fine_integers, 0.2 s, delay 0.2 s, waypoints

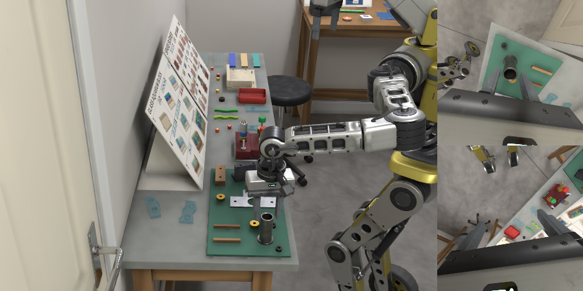R 339 36 363, 0 0 -100, 0 100 0, 110. L 137 642 92, 0 0 -100, 70 71 0, 42. Camera -366 1484 889, 53 -67 -52, -78 -62 1
33903,3631,36287,6,31407,29,11000,13711,64176,9245,11878,29059,-45,4190

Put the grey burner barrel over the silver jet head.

33895,3665,36285,-1,31407,28,11000,13693,64181,7945,11818,29082,-29,4190
